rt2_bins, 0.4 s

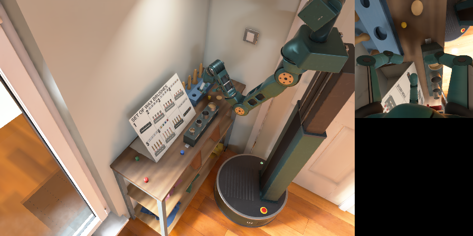R 421 -185 147, 0 0 -100, -40 92 0, 49, tips 0 -33 138, 28 16 137, -28 16 137. Base. Camera 419 954 1233, 10 -63 -77, -99 -17 1

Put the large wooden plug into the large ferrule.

0 128 129 128 128 128 128 171 128 128 128 128 128 128 128 128 128 128 128 87
